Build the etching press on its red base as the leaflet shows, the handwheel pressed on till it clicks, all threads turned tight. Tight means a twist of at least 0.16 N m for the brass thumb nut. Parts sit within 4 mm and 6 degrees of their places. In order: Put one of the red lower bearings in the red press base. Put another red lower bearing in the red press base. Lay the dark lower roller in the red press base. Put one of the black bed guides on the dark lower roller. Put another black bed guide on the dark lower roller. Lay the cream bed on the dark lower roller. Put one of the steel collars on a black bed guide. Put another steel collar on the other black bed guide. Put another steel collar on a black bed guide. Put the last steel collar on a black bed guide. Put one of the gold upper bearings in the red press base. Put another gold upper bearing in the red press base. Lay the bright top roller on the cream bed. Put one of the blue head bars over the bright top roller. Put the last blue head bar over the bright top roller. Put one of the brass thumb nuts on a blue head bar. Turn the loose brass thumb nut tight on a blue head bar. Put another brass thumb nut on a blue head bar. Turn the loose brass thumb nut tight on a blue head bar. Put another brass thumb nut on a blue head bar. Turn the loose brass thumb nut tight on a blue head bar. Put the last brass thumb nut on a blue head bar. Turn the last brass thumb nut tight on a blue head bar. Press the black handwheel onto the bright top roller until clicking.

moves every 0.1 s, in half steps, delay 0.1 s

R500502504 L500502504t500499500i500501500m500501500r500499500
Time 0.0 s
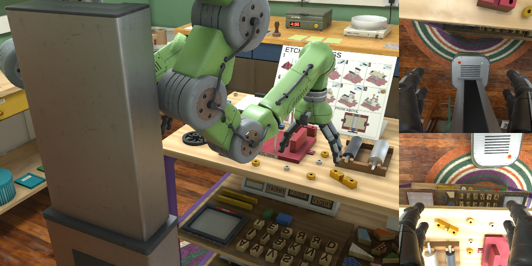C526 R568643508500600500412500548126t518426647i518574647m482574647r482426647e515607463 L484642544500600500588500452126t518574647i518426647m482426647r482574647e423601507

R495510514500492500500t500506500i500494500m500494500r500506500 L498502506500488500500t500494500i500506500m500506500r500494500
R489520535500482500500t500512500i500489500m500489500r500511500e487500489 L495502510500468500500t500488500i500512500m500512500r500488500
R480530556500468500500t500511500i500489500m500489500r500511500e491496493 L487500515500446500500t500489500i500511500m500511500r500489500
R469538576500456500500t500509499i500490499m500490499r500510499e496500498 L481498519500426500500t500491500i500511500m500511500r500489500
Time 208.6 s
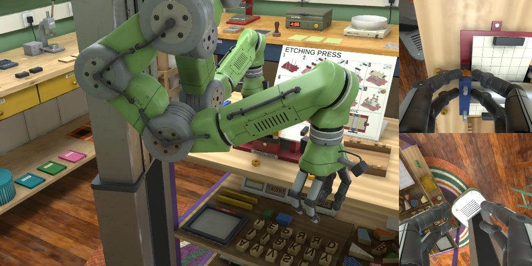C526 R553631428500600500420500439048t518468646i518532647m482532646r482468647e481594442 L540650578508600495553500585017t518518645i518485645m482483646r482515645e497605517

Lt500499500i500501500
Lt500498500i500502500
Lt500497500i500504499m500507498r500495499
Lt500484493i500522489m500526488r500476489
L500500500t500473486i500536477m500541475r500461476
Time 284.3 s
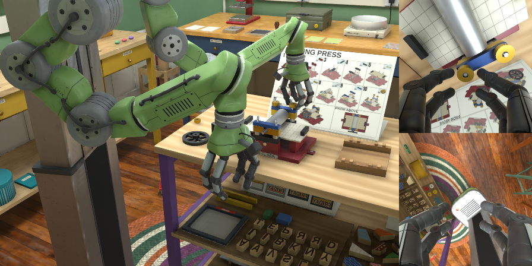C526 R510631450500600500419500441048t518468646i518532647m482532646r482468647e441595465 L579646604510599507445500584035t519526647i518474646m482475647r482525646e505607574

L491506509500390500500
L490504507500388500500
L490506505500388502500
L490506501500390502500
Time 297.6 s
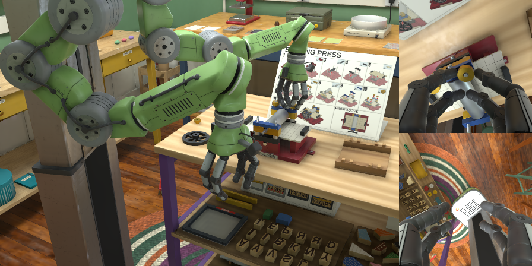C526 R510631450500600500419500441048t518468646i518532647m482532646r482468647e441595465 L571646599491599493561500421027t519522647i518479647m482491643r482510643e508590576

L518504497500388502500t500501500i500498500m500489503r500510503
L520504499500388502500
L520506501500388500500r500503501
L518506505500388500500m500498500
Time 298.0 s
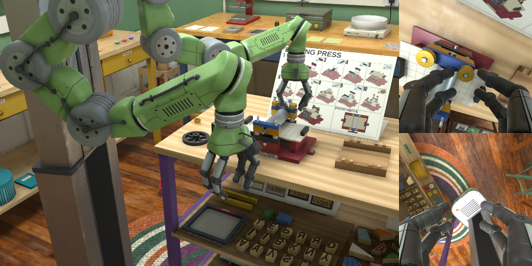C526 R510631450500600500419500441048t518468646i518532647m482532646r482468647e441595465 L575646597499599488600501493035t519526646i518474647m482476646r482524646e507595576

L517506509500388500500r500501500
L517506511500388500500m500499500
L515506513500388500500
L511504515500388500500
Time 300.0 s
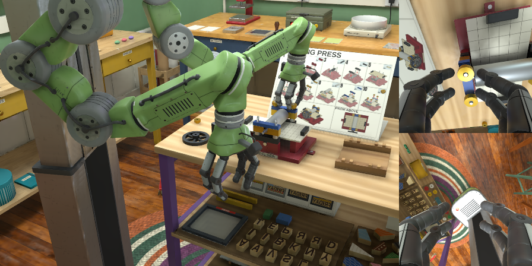C526 R510631450500600500419500441048t518468646i518532647m482532646r482468647e441595465 L572646604491599508434500425035t519525647i518474647m482475646r482525646e510606575

hold
Lt500497500i500503500m500502500r500498500
L506508504500506502500t500492500i500508500m500508500r500492500
L508508505500520500500t500488500i500512500m500512500r500488500
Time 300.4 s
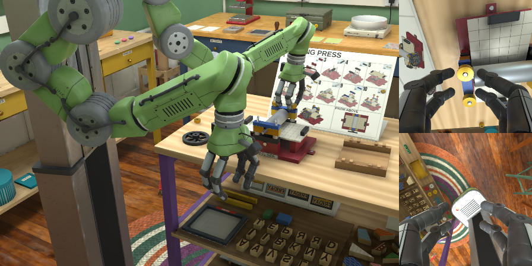C526 R510631450500600500419500441048t518468646i518532647m482532646r482468647e441595465 L571646604491599508435500424034t519525646i518475647m482475646r482525646e510606575

L509508507500538500500t500490500i500511500m500511500r500489500
L511506507500568500500t500496498i500507498m500506498r500494498
L515508509500596500500t499487493i500518491m500514492r500486492
L519508507500608500500t499480489i500530483m500523486r500477486
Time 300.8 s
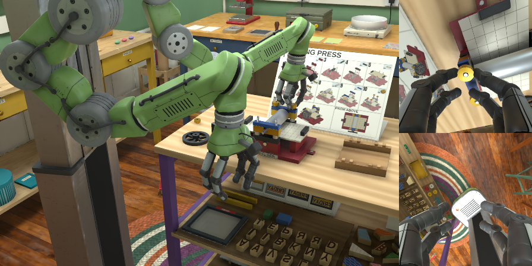C526 R510631450500600500419500441048t518468646i518532647m482532646r482468647e441595465 L573646605494599510415500447020t519518648i518482648m482487646r482513646e509606575

L520506505500612500500t500479490i500531483m500521488r500479488
L518506501500612500500t500477490i500532484m500518491r500482491
L518504499500612500500i500531484
L518504495500612500500
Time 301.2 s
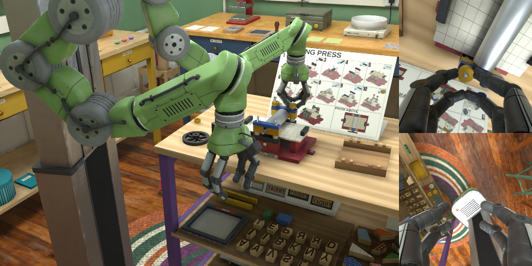C526 R510631450500600500419500441048t518468646i518532647m482532646r482468647e441595465 L576646605503599512403500526018t519517646i518483646m482495641r482505641e507607574

L516504493500612500500
L513506491500612500500
L511506489500612500500
L507504487500612502500
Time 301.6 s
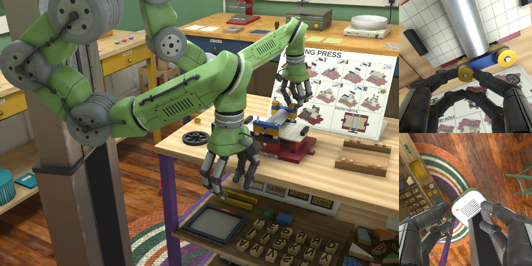C526 R510631450500600500419500441048t518468646i518532647m482532646r482468647e441595465 L579646603511599506455500589018t518516646i518483646m482495642r482505642e505606574

L503506486500612502500
L501506488498612500500
L497504488498612500500
L495504490500612500500
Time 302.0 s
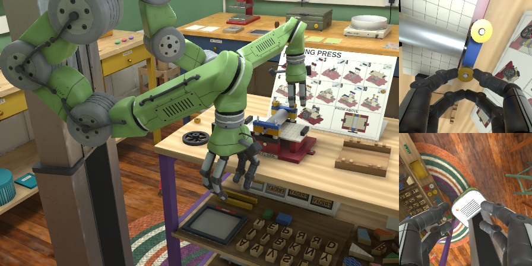C526 R510631450500600500419500441048t518468646i518532647m482532646r482468647e441595465 L579647600511599496537500593018t518516646i518483646m482495642r482505642e505604575

L493506492500612500500
L490504495500612500500
L488504497500614500500
L488506501500612502500
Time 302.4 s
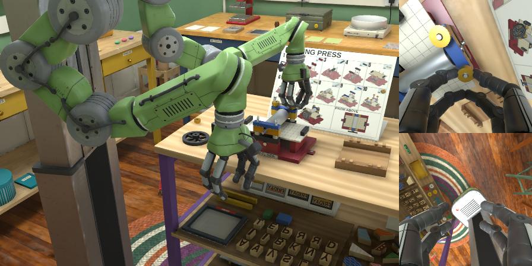C526 R510631450500600500419500441048t518468646i518532647m482532646r482468647e441595465 L576646597504599489594500535018t518517646i518483646m482495642r482505642e506600576

L488506503500612502500
L488504507498612500500
L491504511498612500500
L493506513500612500500
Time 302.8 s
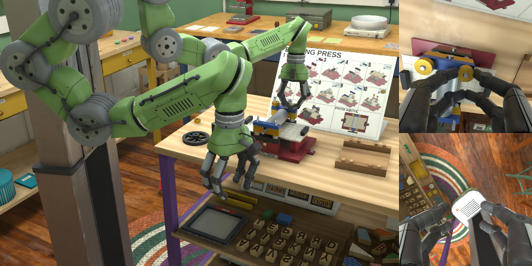C526 R510631450500600500419500441048t518468646i518532647m482532646r482468647e441595465 L573647597495599489588500453018t518517646i518483646m482495642r482505642e508594576

L495506514502612500500
L497504516500612502500
L501504516500604502500
L503506512500566500500
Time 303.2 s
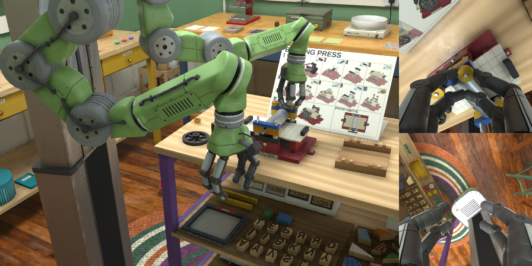C526 R510631450500600500419500441048t518468646i518532647m482532646r482468647e441595465 L571647600488599497524500403018t518517646i518483646m482495642r482505642e509589576

L502504506500524500500
hold
hold
L504506502500498500500t500483492i499525489m500514493r500486493
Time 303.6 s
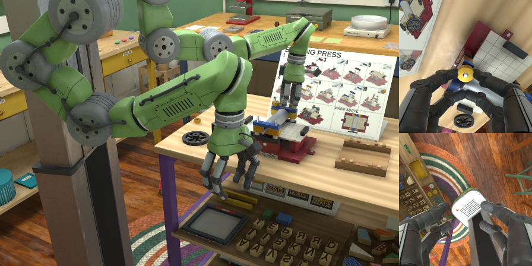C526 R510631450500600500419500441048t518468646i518532647m482532646r482468647e441595465 L571647601488599501494500400018t519517646i518483646m482495642r482505642e508588575

L504506502500494500500t500494498i500509497m500505498r500495498
L504504500500480500500t500501500i500499500m500499500r500501500
L504506498500462500500t500501500i500499500m500499500r500501500
L506506494500432500500t500502500i500499500m500499500r500501500
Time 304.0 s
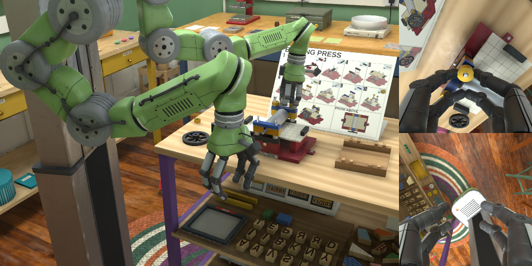C526 R510631450500600500419500441048t518468646i518532647m482532646r482468647e441595465 L571647601488599499505500400021t518518647i518481647m482493642r482507642e508588575

L509506489500404500500t500502500i500498500m500498500r500502500
L513504489500390500500t500505500i500495500m500492501r500508501
L513504491500388500500t500507500i500492500m500487503r500513503
L516506493500388500500t500504500i500495500m500487503r500514503
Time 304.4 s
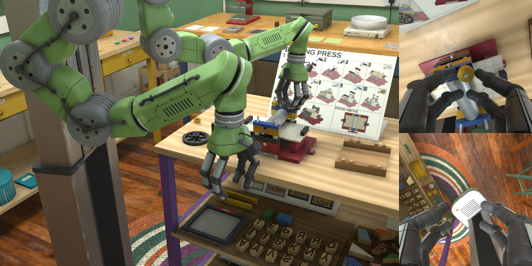C526 R510631450500600500419500441048t518468646i518532647m482532646r482468647e441595465 L572647599491599493561500421027t518522647i518479647m482490643r482509643e508592576

L518506495500388500500i500498500m500490503r500510503
L518506499500388500500r500506502
L518506503500388500500m500496501r500504501
L518506505498388500500
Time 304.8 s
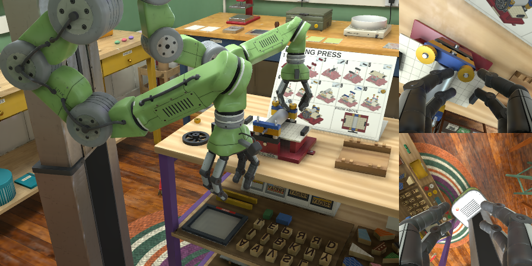C526 R510631450500600500419500441048t518468646i518532647m482532646r482468647e441595465 L575647597500599489600500504036t518526647i518474647m482476646r482524647e507597576

L519504509498388500500
L517504511500386500500
L515506513500386500500
L511506515500388500500
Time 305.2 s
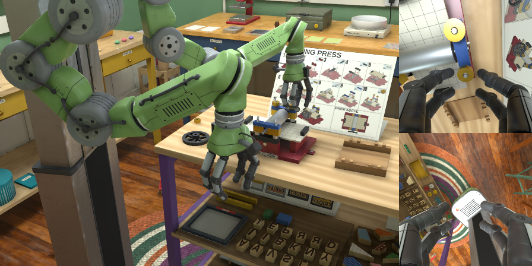C526 R510631450500600500419500441048t518468646i518532647m482532646r482468647e441595465 L578646598509599492563500577036t518526647i518474647m482475647r482525647e506603576

L509506515500388502500
L505506516500388502500
L503506518500388500500
L499506516500388500500
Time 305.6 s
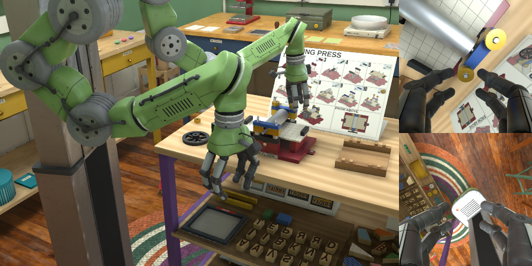C526 R510631450500600500419500441048t518468646i518532647m482532646r482468647e441595465 L579647602511599502484500599036t518526647i518474647m482475647r482525647e505606575

L497504514500388500500
L495504512502388500500
L491506511500388500500
L491506509500388500500
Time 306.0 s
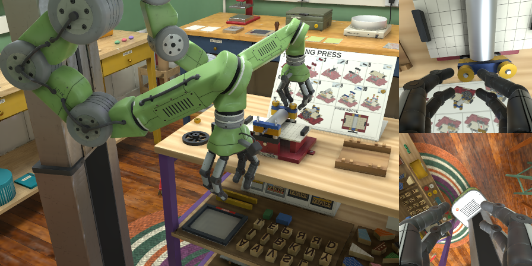C526 R510631450500600500419500441048t518468646i518532647m482532646r482468647e441595465 L577647605507599510416500554036t518526647i518474647m482475647r482526647e506607574

L490506507500386502500
L488506503500388502500
L490506499500396500500
L496506498500434500500
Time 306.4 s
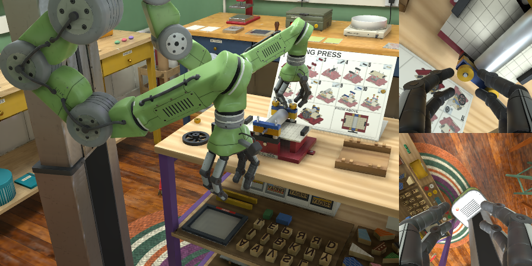C526 R510631450500600500419500441048t518468646i518532647m482532646r482468647e441595465 L574646605498599512401500483036t518526647i518474647m482475647r482525647e508607574

hold
hold
hold
L504508504500502500500t500494500i500506500m500505500r500495500
L506508504500506500500t500488500i500511500m500511500r500489500
